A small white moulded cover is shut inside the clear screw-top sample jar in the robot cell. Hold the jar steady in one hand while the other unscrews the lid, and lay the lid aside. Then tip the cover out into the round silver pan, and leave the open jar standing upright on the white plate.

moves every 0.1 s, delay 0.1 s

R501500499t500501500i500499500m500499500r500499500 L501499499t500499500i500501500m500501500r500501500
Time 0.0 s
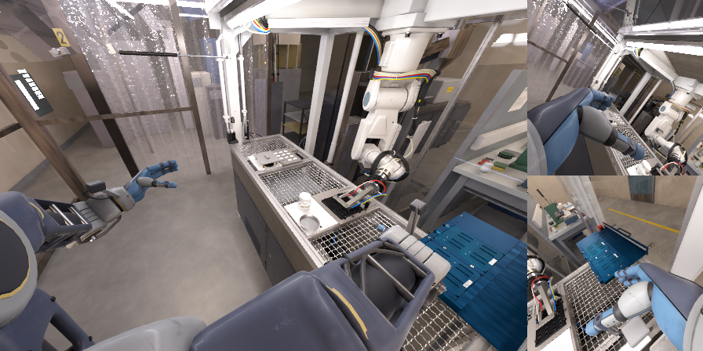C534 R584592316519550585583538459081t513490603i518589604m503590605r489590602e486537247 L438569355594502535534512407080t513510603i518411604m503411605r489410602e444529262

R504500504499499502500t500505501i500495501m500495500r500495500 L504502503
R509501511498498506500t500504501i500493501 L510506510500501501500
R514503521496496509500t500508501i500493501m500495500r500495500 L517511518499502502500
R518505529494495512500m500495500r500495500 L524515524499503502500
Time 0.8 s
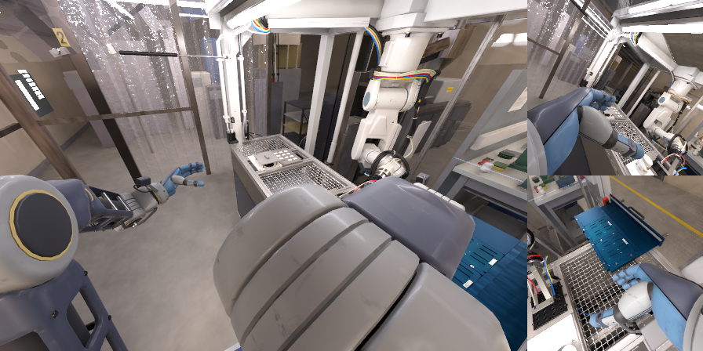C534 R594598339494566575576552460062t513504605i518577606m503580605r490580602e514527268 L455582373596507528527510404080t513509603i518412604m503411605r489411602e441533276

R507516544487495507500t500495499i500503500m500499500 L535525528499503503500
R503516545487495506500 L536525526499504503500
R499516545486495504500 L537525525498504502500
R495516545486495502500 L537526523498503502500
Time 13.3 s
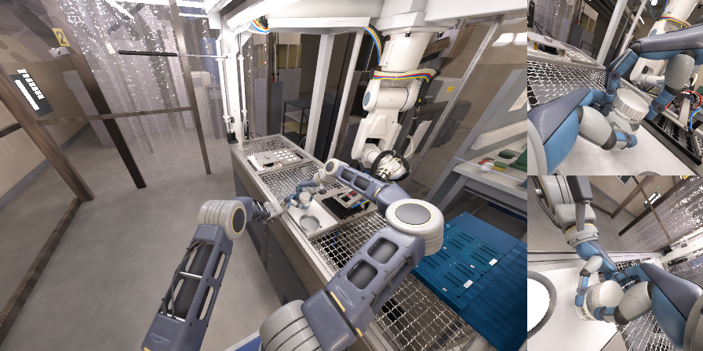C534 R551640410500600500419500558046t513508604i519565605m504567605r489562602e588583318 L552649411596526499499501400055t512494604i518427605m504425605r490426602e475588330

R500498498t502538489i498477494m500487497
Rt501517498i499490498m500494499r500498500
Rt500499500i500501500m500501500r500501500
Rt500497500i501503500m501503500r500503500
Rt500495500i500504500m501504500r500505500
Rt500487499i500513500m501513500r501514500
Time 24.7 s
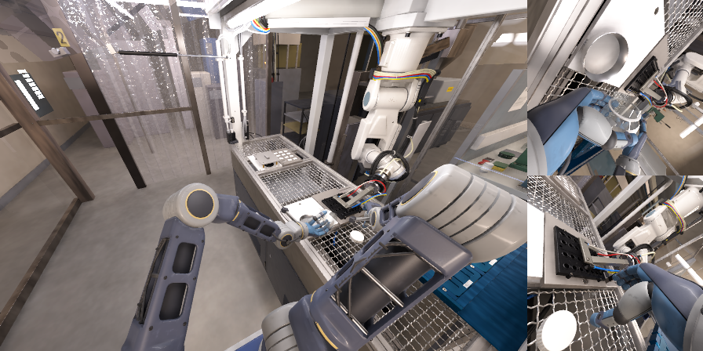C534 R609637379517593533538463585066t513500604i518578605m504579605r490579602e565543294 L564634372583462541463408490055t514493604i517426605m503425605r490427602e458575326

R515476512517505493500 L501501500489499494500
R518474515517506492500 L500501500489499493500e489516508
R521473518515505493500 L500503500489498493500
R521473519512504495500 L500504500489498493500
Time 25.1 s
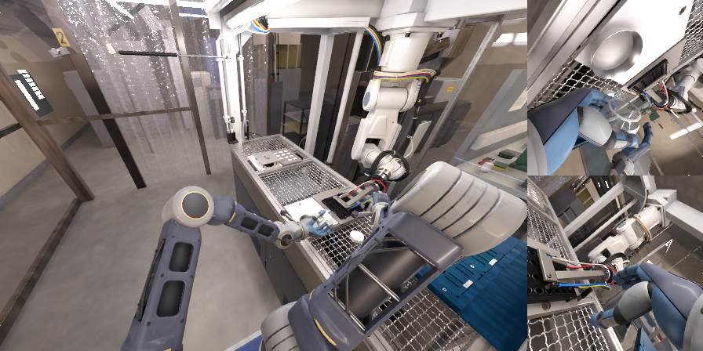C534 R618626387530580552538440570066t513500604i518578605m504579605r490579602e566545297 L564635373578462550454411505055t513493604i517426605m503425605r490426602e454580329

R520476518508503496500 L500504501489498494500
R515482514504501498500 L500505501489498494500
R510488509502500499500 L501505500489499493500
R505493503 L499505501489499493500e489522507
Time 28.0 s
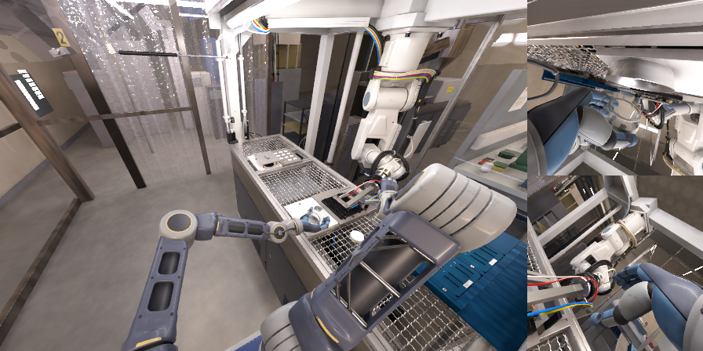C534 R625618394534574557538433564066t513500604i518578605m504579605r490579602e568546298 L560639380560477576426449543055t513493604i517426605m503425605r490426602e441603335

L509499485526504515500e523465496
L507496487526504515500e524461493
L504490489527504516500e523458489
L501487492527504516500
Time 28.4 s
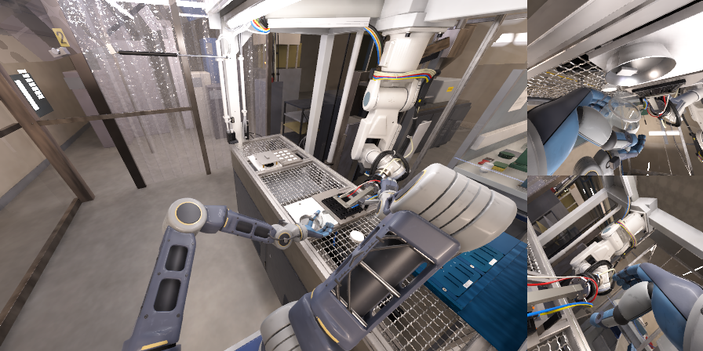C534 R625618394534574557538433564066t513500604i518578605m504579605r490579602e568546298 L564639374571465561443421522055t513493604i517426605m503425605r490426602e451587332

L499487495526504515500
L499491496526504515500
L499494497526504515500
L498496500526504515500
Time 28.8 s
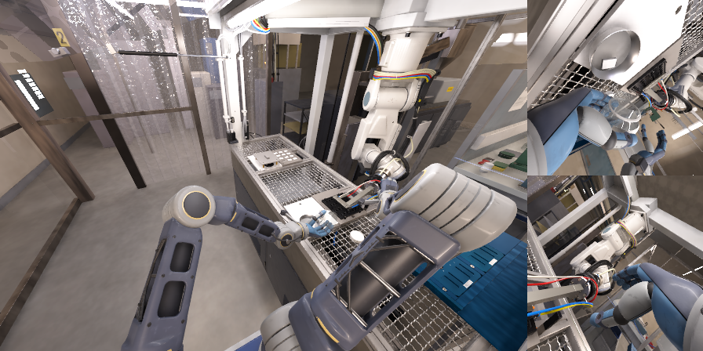C534 R625618394534574557538433564066t513500604i518578605m504579605r490579602e568546298 L564634372583462541463408490055t513493604i517426605m503425605r490426602e460573326

L495497506526504515500e515485490
L493496513527504515500e511490493
L489497522527504515500
L487499529526504515500
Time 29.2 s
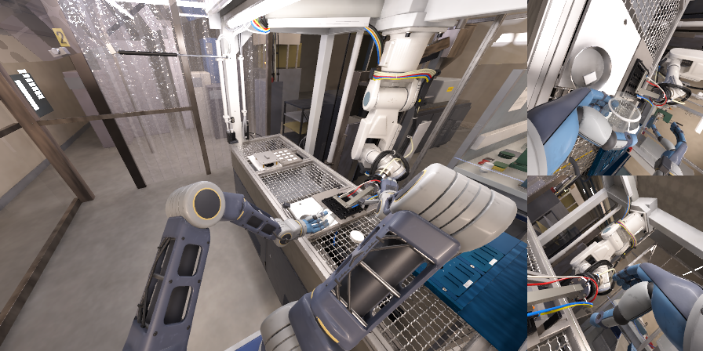C534 R625618394534574557538433564066t513500604i518578605m504579605r490579602e568546298 L562633375593470521482413455055t513493604i517426605m503425605r490426602e465568322

L486501536526504515500
L486503539526504515500
L486509539526504515500
L487515538526504515500
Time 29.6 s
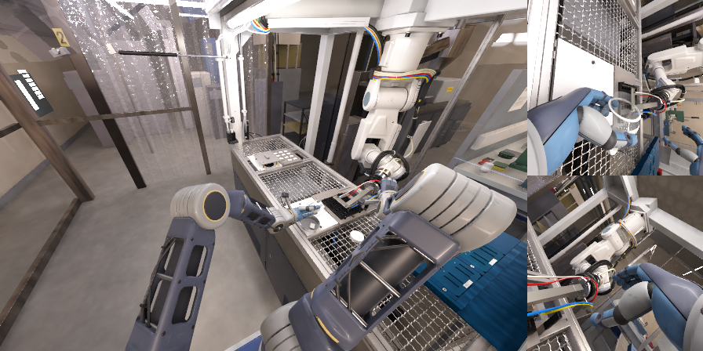C534 R625618394534574557538433564066t513500604i518578605m504579605r490579602e568546298 L556635391599486506495434425055t513493604i517426605m503425605r490426602e467573325

L490518534527504515500
L492517530527503515500
L494513525526503515500
L496508520525504514500t501456486i500528496m501514498r500507500
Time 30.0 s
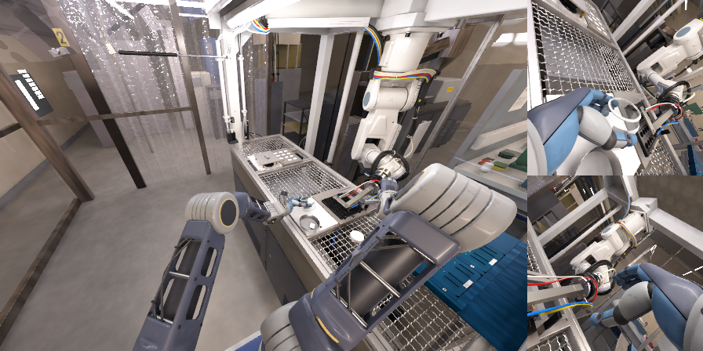C534 R625618394534574557538433564066t513500604i518578605m504579605r490579602e568546298 L552644405600508499501468405055t513493604i517426605m503425605r490426602e473583329

L498507513522503512500
L498508507517502510500
L500507502510501506500
L499505500505500502500
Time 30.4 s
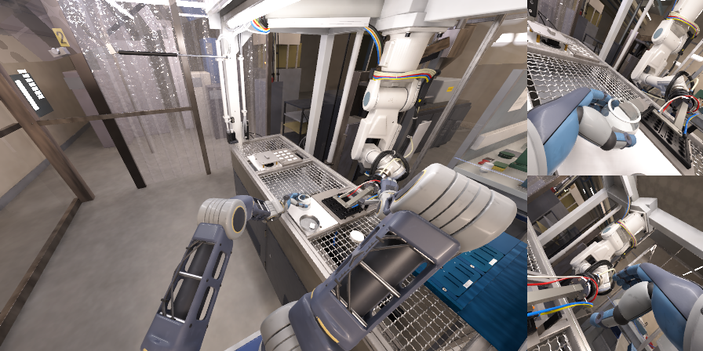C534 R625618394534574557538433564066t513500604i518578605m504579605r490579602e568546298 L551648411597525499499497400055t511493604i518427605m504425605r489426602e476587330

hold
L500501499
L500501499500500500500
Lt504455486r500507499
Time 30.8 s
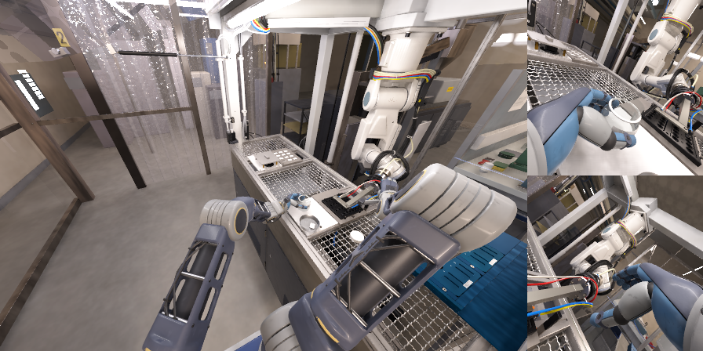C534 R625618394534574557538433564066t513500604i518578605m504579605r490579602e568546298 L552649411597526500500500400055t511494604i519426605m504425605r490426602e477588330

Lt502465492i499521498m500511499r500505500
Lt500488499i500507500m500504500r500502500
Lt499501500i500499500m500499500r500499500
Lt499503500i500497500m500497500r500497500
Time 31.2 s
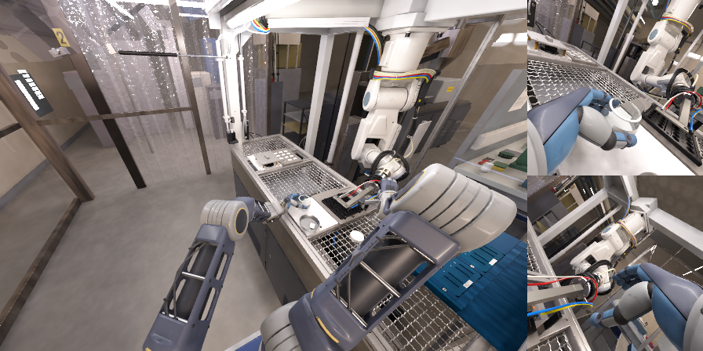C534 R625618394534574557538433564066t513500604i518578605m504579605r490579602e568546298 L551649411597526500500500400057t512495604i519426605m504424605r490425602e477588330

Lt499504499i500495500m500495500r500495500
Lt500517498i500485498m500486500r500487500
Lt501516498i499487498r500489500
Lt501510500i499492499m500492500
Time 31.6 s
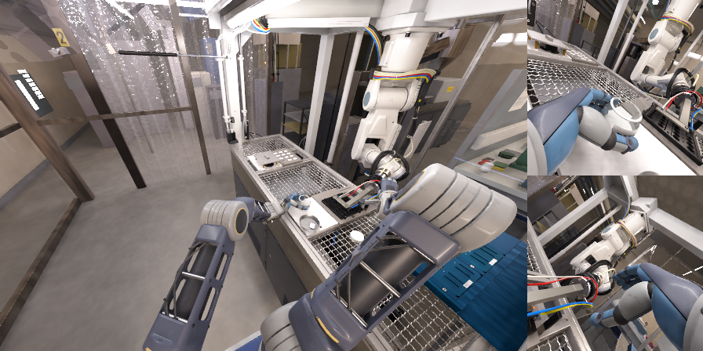C534 R625618394534574557538433564066t513500604i518578605m504579605r490579602e568546298 L551650411597526499500500400077t511505604i519415605m504415606r490416602e476588330

Lt501501501i499500501m499500500
Lm500502500
L499498498t500498501
L495498498
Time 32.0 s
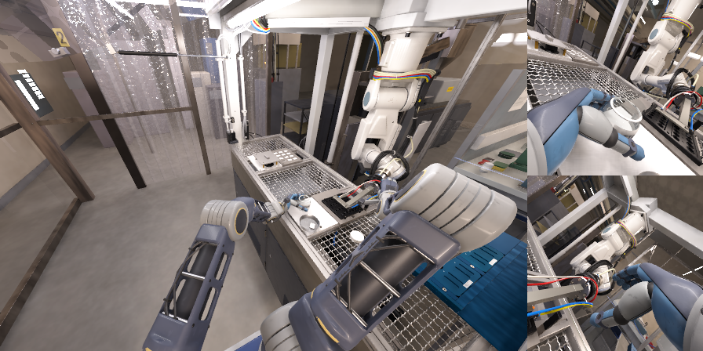C534 R625618394534574557538433564066t513500604i518578605m504579605r490579602e568546298 L551650411597526499500500400080t513510603i518412605m503412605r490412602e476588330

L490498499
L485497500
L480496499t500499500
L474494499
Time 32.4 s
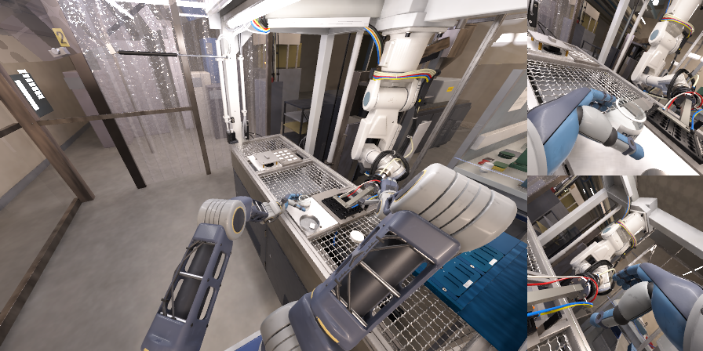C534 R625618394534574557538433564066t513500604i518578605m504579605r490579602e568546298 L547649411597526500500500400080t512509604i518412605m504412605r490412602e473586330

L469490499500501501500
L467482499500501505500
L467475499500500509500
L472468499500500513500
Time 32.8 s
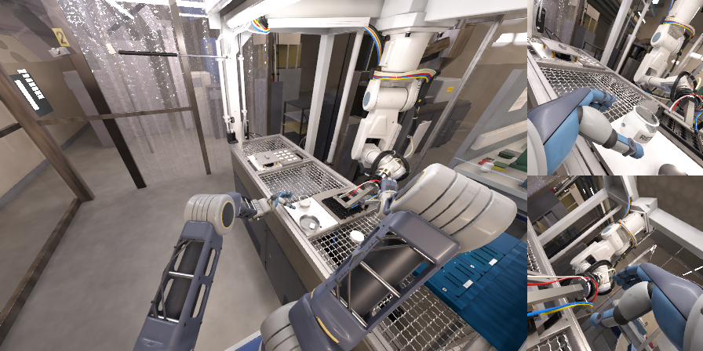C534 R625618394534574557538433564066t513500604i518578605m504579605r490579602e568546298 L534644411595530499499500400080t512509604i518412605m504412605r490412602e466577327

L477465499500500515500
L485468498500500511500
L490476498500500505500
L495486499
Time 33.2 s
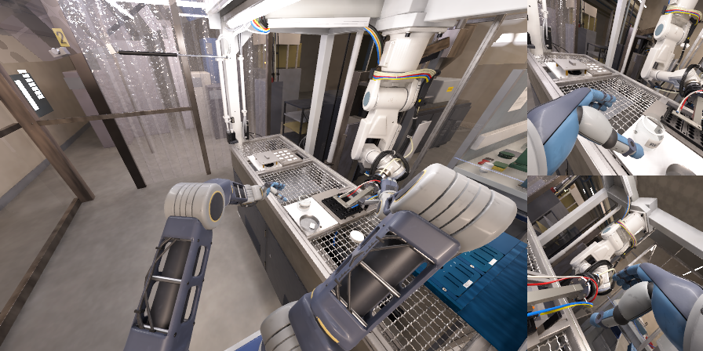C534 R625618394534574557538433564066t513500604i518578605m504579605r490579602e568546298 L525632411589546499499499400080t512509604i518412605m504412605r490412602e464566320

hold
hold
L500499499
hold
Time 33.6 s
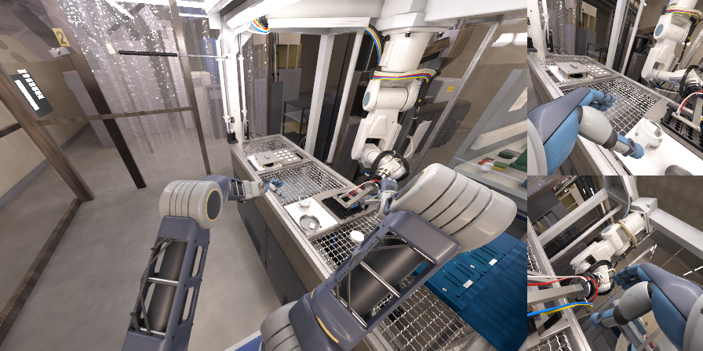C534 R625618394534574557538433564066t513500604i518578605m504579605r490579602e568546298 L524629411589547499499499400080t512509604i518412605m504412605r490412602e464565320

hold
hold
hold
hold
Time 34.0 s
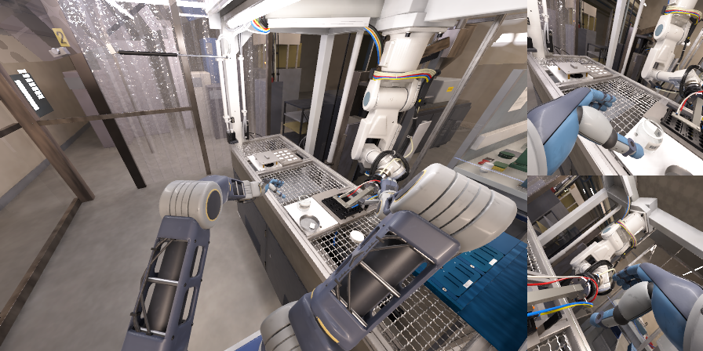C534 R625618394534574557538433564066t513500604i518578605m504579605r490579602e568546298 L524629411589546499499499400080t512509604i518412605m504412605r490412602e464565320

hold
hold
hold
hold
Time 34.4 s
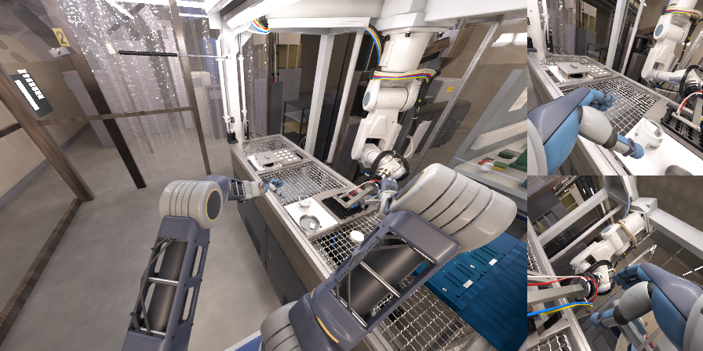C534 R625618394534574557538433564066t513500604i518578605m504579605r490579602e568546298 L524629411589546499499499400080t512509604i518412605m504412605r490412602e464565320

done
